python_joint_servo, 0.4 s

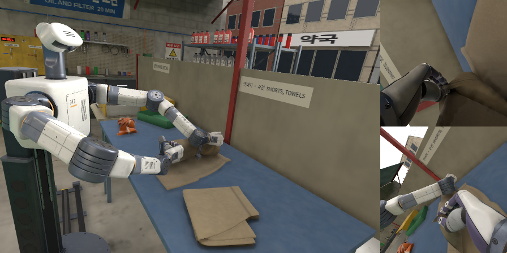R joints 81 31 -113 95 -115 -25 -78, 520 92 173, -35 93 -4, 93 36 0, 0, tips 15 33 123, 21 46 124, 5 47 126, -12 47 121, -27 49 109. L joints 86 18 -122 55 -157 73 -144, 772 342 115, 12 95 -28, -99 13 0, 0, tips 16 -40 124, 21 -53 125, 4 -53 125, -12 -47 121, -28 -49 109. Torso joints 664. Base. Camera 601 -886 580, 1 95 -30, 100 2 8
right.servo_j([1.418, 0.543, -1.967, 1.657, -2.007, -0.436, -1.370])
right.gripper.move(0.000)
right.move_thumb(0.015, 0.033, 0.123)
right.move_index(0.021, 0.046, 0.124)
right.move_middle(0.005, 0.047, 0.126)
right.move_ring(-0.012, 0.047, 0.121)
right.move_little(-0.027, 0.049, 0.109)
left.servo_j([1.506, 0.312, -2.126, 0.952, -2.733, 1.279, -2.513])
left.gripper.move(0.000)
left.move_thumb(0.016, -0.040, 0.124)
left.move_index(0.021, -0.053, 0.125)
left.move_middle(0.004, -0.053, 0.125)
left.move_ring(-0.012, -0.047, 0.121)
left.move_little(-0.028, -0.049, 0.109)
torso.move(0.664)
base.move(0.000, 0.000, 0.000)

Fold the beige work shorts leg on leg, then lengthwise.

right.servo_j([1.428, 0.555, -2.049, 1.586, -2.089, -0.534, -1.286])
right.move_thumb(0.019, 0.065, 0.108)
right.move_index(0.019, 0.027, 0.114)
right.move_middle(0.005, 0.036, 0.119)
right.move_ring(-0.012, 0.048, 0.121)
left.servo_j([1.465, 0.258, -2.120, 0.862, -2.726, 1.249, -2.509])
left.move_thumb(0.020, -0.075, 0.105)
left.move_index(0.019, -0.032, 0.115)
left.move_middle(0.005, -0.044, 0.120)
